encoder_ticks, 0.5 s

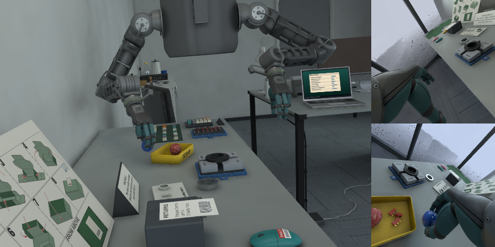R joints -6 35 -10 117 32 -64 2, 463 -255 83, 0 0 -100, 93 36 0, 38, tips 15 19 124, 23 73 125, 6 71 125, -10 40 60. L joints 7 61 -39 136 16 -73 62, 400 224 133, 1 0 -100, -100 -1 -1, 88, tips 15 5 124, 24 -98 125, 6 -99 125, -10 -40 66. Torso joints 434. Base. Camera 1637 -165 391, -98 4 -21, 6 100 -8
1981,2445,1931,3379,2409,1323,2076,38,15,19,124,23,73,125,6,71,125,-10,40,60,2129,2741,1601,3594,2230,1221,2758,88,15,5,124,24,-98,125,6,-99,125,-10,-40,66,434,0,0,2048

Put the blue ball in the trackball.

2137,2316,1795,3320,2272,1229,2163,22,16,31,122,23,66,124,6,64,123,-10,42,57,2129,2741,1600,3594,2230,1221,2758,88,15,5,124,24,-99,125,6,-100,125,-10,-40,66,434,0,0,2048
